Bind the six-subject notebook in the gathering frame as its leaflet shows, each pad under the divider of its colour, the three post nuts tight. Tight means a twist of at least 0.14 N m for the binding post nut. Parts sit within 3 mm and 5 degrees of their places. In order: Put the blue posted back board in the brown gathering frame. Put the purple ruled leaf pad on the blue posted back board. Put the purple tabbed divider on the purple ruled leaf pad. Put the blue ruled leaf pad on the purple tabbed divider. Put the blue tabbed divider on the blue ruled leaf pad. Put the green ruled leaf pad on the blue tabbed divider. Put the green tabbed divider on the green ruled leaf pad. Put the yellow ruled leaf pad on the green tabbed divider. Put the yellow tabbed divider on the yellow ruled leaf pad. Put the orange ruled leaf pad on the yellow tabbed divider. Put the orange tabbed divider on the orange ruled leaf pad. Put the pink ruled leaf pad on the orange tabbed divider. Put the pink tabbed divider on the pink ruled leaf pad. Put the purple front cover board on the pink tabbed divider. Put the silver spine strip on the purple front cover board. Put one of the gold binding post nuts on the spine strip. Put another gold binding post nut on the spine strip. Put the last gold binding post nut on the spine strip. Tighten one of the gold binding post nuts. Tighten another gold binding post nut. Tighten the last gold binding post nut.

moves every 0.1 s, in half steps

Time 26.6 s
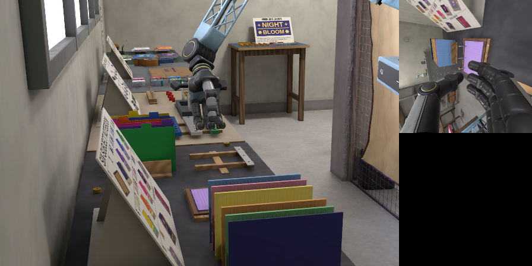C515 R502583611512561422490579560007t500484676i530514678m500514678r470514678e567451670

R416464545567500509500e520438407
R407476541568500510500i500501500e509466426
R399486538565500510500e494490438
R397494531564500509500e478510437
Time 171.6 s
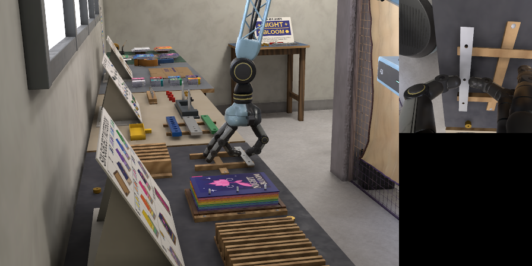C515 R529625654500600500401500485014t500478658i530615665m500516660r470614665e566446651

Rt500505498i500492506m500492497r500492505
Ri500492505r500492505
R500498500i500492505r500492505
R500496500i500494504r500492505
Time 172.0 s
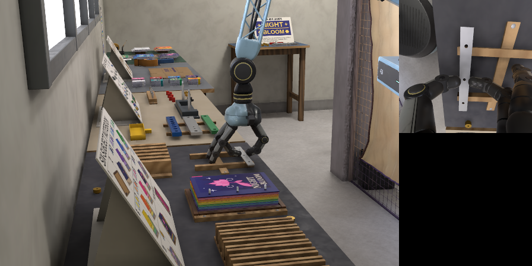C515 R529625654500600500401500485014t500478658i530606671m500516660r470604672e566446651

R499482497i500493504r500492504
R500462490
R496450466500488500500i500497501r500496502
R496452432500468500500i500497501r500497501
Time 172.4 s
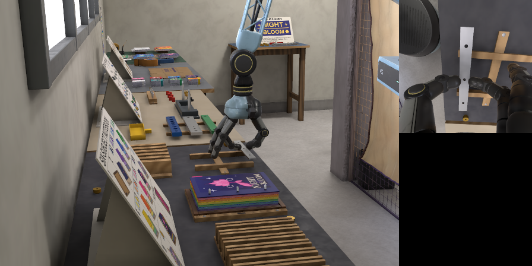C515 R529617650500600500402500479014t500478658i530600674m500516660r470597675e569441650

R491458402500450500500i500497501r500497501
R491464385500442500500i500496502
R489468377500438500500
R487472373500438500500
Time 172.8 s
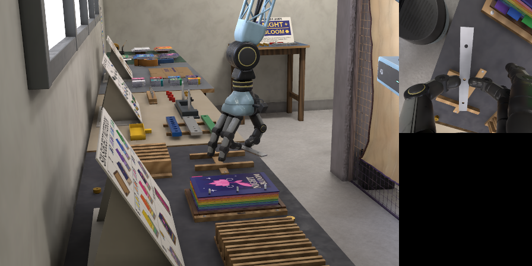C515 R527610626500600500419500441014t500478658i530596676m500516660r470594676e573436638

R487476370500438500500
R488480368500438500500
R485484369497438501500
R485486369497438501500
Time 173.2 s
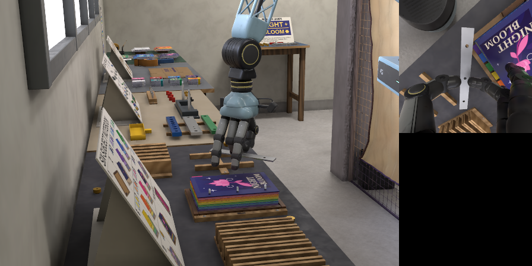C515 R524606599500600500452499412008t500481657i530596676m500512658r470594676e573436628

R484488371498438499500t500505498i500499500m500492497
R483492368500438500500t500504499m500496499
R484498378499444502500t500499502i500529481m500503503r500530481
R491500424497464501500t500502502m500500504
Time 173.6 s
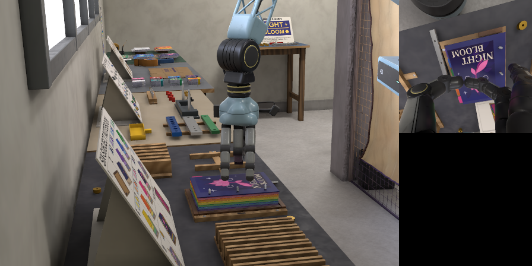C515 R520605573500600500492500400002t500483657i530610668m500509658r470610668e570440619

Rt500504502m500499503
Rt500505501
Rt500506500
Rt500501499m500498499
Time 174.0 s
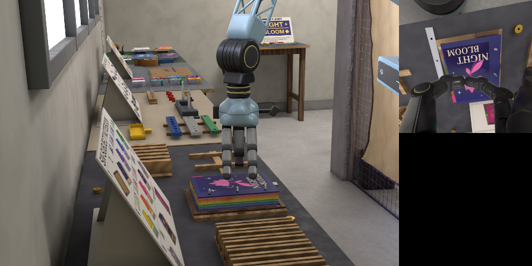C515 R520605573500600499495499400000t500488659i530624658m500508661r470624658e569441618

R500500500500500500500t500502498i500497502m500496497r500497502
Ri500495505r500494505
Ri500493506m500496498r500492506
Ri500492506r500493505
